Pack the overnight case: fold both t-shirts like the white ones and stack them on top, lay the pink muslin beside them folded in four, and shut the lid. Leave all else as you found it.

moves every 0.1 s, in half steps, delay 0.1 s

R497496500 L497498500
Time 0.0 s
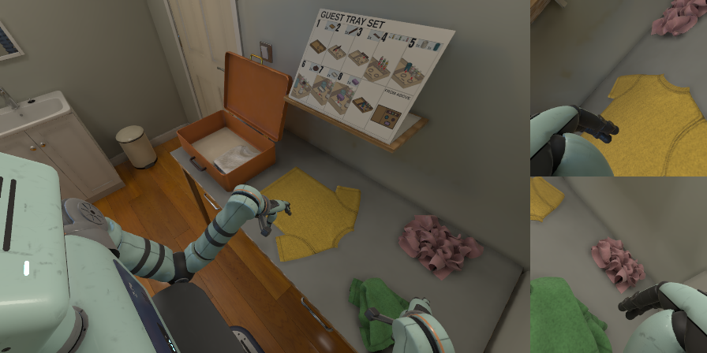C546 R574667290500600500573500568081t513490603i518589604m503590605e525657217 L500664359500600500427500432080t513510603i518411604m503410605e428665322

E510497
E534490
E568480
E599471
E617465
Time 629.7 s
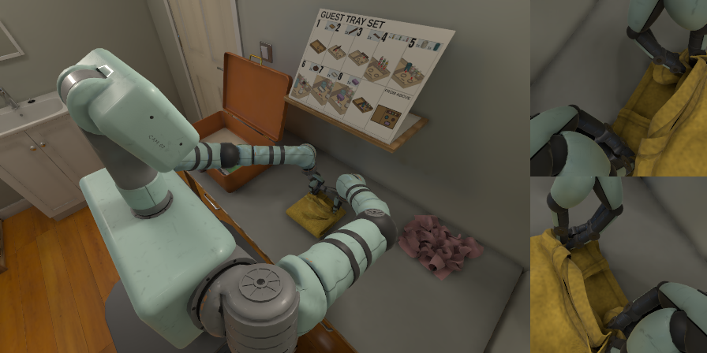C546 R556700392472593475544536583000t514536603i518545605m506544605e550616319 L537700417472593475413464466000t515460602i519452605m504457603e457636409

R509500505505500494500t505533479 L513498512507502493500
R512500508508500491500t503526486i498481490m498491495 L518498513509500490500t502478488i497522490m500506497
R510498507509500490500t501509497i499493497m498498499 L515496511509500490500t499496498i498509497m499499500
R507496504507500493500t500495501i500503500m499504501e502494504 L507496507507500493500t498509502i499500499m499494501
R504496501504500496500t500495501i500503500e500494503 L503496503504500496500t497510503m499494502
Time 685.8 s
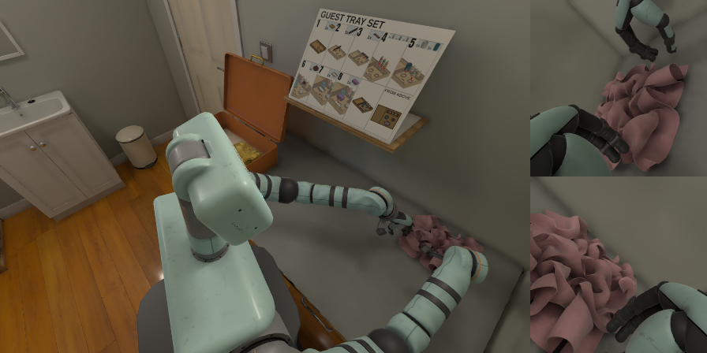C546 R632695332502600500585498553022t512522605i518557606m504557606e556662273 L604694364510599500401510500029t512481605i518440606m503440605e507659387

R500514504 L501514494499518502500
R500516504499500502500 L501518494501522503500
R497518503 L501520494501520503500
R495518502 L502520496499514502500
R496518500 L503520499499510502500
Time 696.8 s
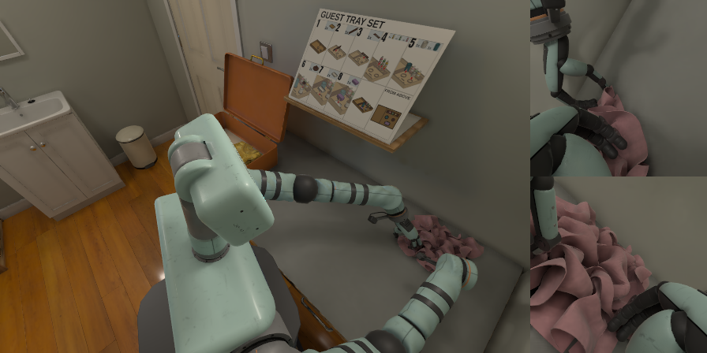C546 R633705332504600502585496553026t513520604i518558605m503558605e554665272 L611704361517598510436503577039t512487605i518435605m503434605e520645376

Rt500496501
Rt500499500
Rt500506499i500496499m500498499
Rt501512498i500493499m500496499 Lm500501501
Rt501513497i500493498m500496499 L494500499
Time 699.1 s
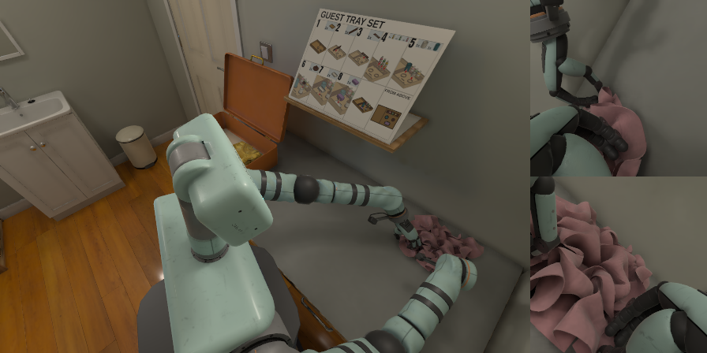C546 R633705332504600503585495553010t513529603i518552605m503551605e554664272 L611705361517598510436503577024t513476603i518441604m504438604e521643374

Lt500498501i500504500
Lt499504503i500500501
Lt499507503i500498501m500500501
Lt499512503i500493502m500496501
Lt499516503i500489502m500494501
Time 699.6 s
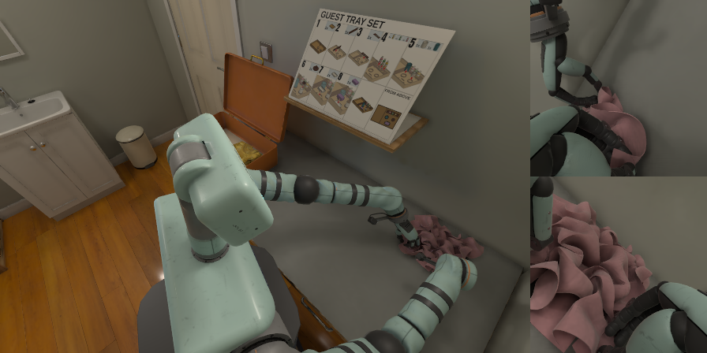C546 R633705332504600503585495553010t513529604i518552605m503551605e554665272 L611705361517598510436503577005t514466602i517450603m504445604e521643374

L496498500t499514502i500488502m500494501
L496500500t500513502i501488502
Lt500511501i501491501
Lt500510501i501492501
Lt501506501i500496501m500502500
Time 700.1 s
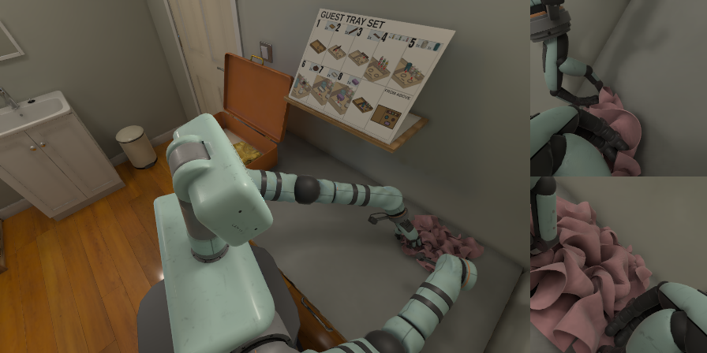C546 R633705332504600503585495553010t513529604i518552605m503551605e554664272 L612705361517598510436503577029t512481604i518440605m504439605e521642373

Lt501497500i500500501m500501500
Lt502486498i500508499m500503499
Lt503476493i500514496m500506498
Lt502478493i500515496m500507498
Lt500493499i500507499m500503500
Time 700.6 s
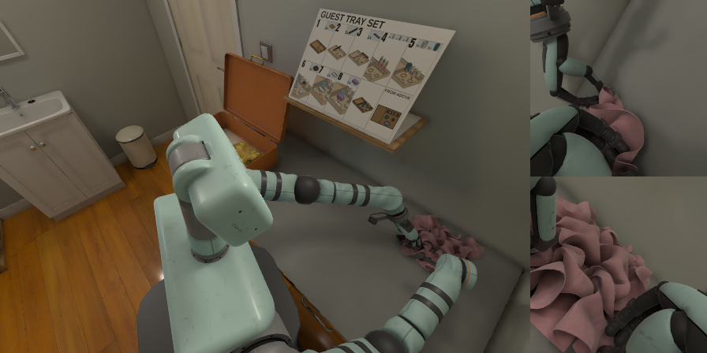C546 R633705332504600503585495553010t513529604i518552605m503551605e554664272 L612705361517598510436503577004t514464600i518449603m504445603e521643373

Lt499507503i500497501m500499501
Lt499509504i500496502
Lt499511503i500495502m500498501
Lt499510502i500494502m500498501
Lt500510502i500494502
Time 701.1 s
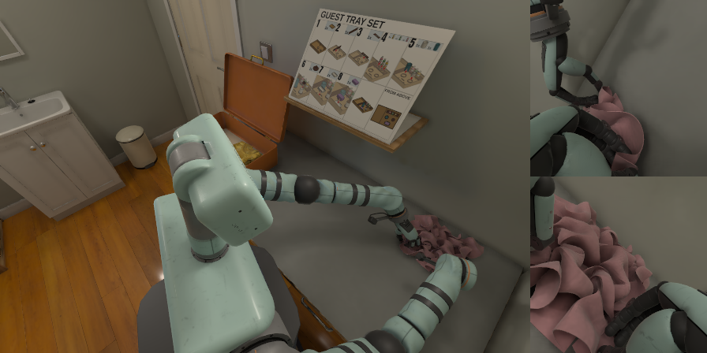C546 R633705332504600503585495553010t513529604i518552605m503551605e554664272 L612705361517598510436503577013t513472603i518448604m504443605e521642373

Lt500509502i500493502
Lt500506501i500495501m500501500
L494502499t500506501i500495501
Lt500502501i500498501
Lt501498500i500500501
Lt502483494i500509497m500505498
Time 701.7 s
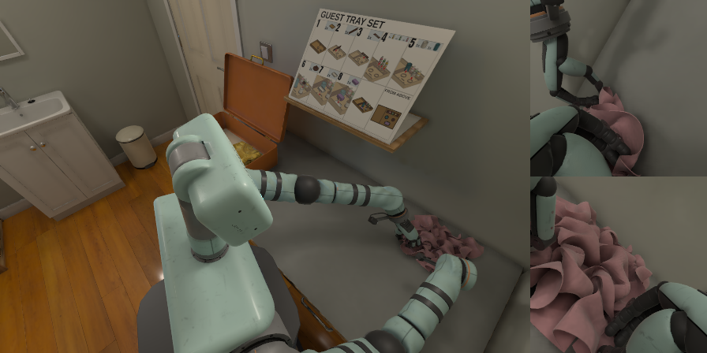C546 R633705332504600503585495553010t513529604i518552605m503551605e554664272 L612705361517598510436503577019t512476604i517445605m504444605e522642372

Lt504472489i500517494m500509497
Lt503477490i500516494
Lt501488495i499509497
Lt502484492i499513495m500505499
L494500499t502485493m500504499
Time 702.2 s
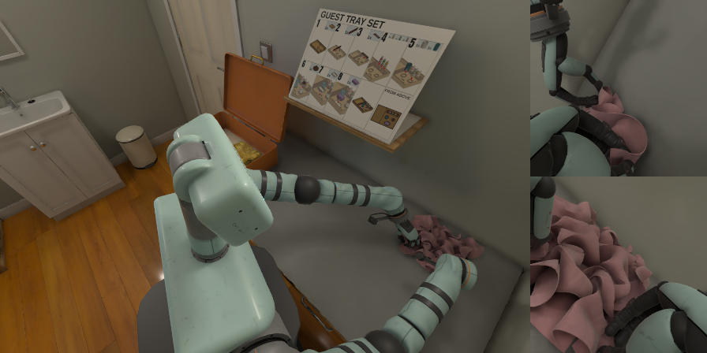C546 R633705332504600503585495553010t513529604i518552605m503551605e554665272 L612705361517598510436503577000t514462601i517451603m503451603e522642373

Lt502484492i499514495m500504499
Lt502480490i499517493m501506498
Lt503478488i499518492
Lt504473483i499522489m501508496
Lt504473483m500509496
Lt504472482i499523488
L495502498i499524488
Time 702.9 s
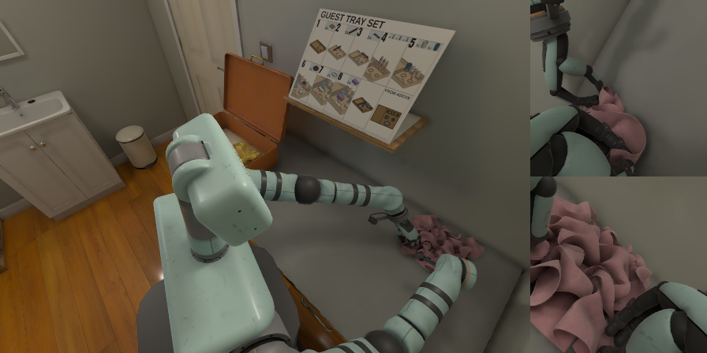C546 R633705332504600503585495553010t513529604i518552605m503551605e554664272 L612705361517598510436503577000t514462601i518451604m504454603e522642372

Lt504472482m500509496
hold
Lt504471481i499525487
hold
Lt504470481
hold
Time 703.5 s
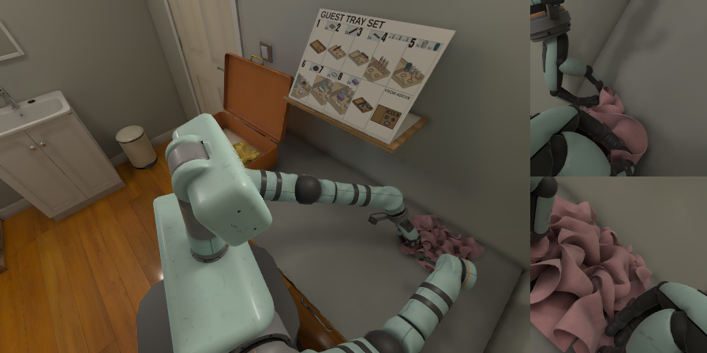C546 R633705332504600503585495553010t513529604i518552605m503551605e554664272 L612705361517598510436503577000t514462602i517451605m502457602e522641371

hold
L488490501497494501500m502507496
L478480505494488499500i499526486
L465470510489484500500t504470480m501508496
L456468515487480501500
L451474517487476501500
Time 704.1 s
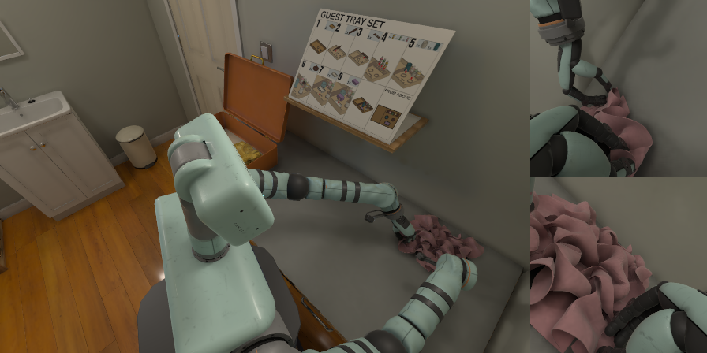C546 R633705332504600502585496553011t513528604i518552605m503551605e554665272 L607701362516599506429507570000t514461602i518451605m503456603e514651384

L449480521488476501500i498527486
L445484524490476502500i498528485m502508496e448524553
L444486527488476501500
L443490529488476503500t504472481
L443492529489476504500m501509495
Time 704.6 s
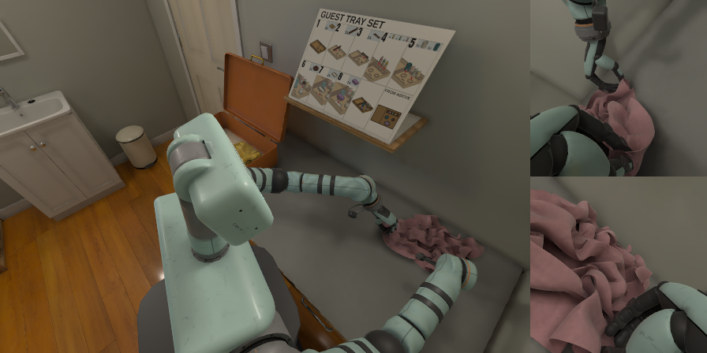C546 R633705332504600503585495553011t513529604i518552605m503551605e554664272 L593696369514599499415513551000t514459601i519451606m503457603e499660400

L444494527492478503500
L443496529493482501500
L443500529496484500500
L444502527500484500500
L441502528500484500500
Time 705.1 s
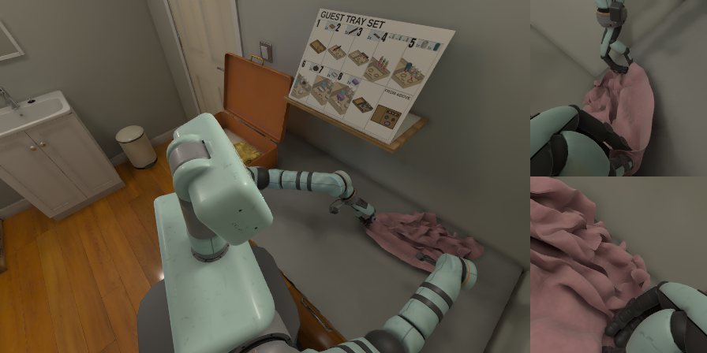C546 R633705332504600502585496553010t513529604i518552605m503551605e554664272 L575696378514599496406514531000t514458601i519450606m503456604e479666410

L444502527499486502500
L454502523499488502500
L468502516502492501500t503475483i497527486m501509495
L484500506t502481489i497523490m501506497
L495498502t501487494i498518493m500504498
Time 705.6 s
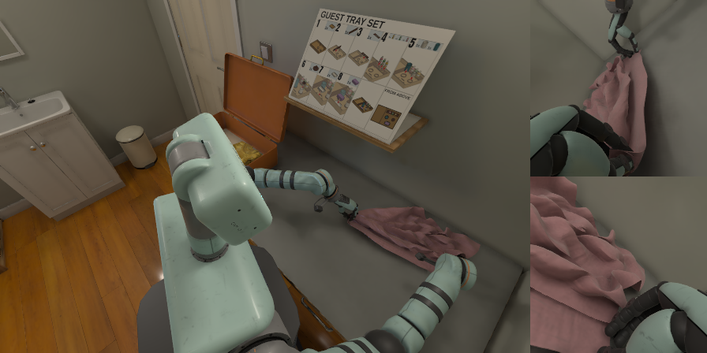C546 R633705332504600502585495553011t513528604i518552605m503551605e554664272 L565697383514599497404514523000t515458601i519450606m504456604e469668413

L498498499t500490496i498516494m499503499
hold
Lt499489495m500504498
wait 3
R499494497500496500500
R499488497500492500500m500501500
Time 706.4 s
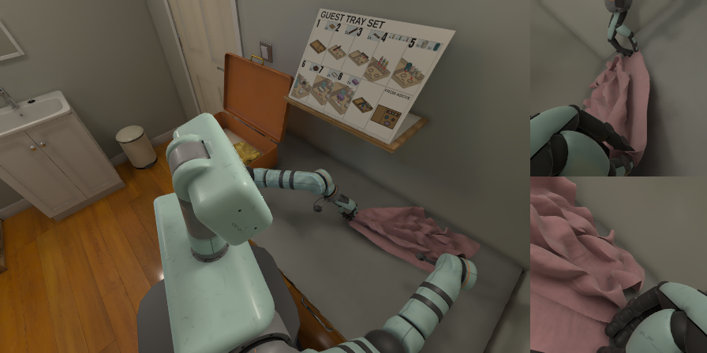C546 R633705332504600502585496553011t513528604i518552605m503551605e554664272 L565697383514599498404514523000t515458602i520450607m503456604e468668413

R500484500500488500500t500495500i500504500m500505500
R497484501500484500500t500497500i500503500m500504500
R497486501500482500500t500492500i500508500m500508500
R497488501500482500500t500497500i500503500m500502500
R497492503500482500500t500493500i500507500m500507500
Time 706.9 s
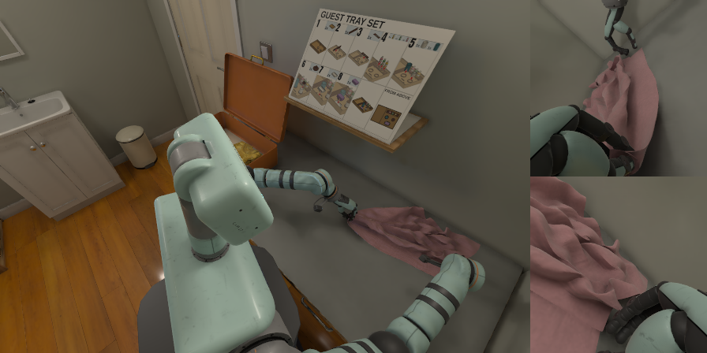C546 R633702333503600503578496563021t513523604i518556605m503556605e556663271 L565697383514599498404514523000t515458602i520450606m503456604e468668413

R498494505500482500500t500498500i500502500m500502500
R498494505500482500500t500493500i500506500m500507500
R496494505502482501500t500498500i500502500m500502500
R494498508502482501500t500495500i500504500m500504500
R495502511500480500500t500497500
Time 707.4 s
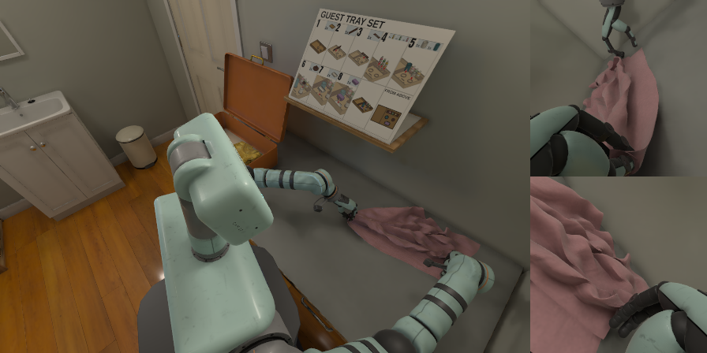C546 R633701334503600503566496575035t513516604i518563605m503564605e558660272 L565697383513599498404514523000t515458602i520450606m503456604e468668413

R496508509500482500500
R496512505500486500500
R497512501
R496510498500498500500
hold
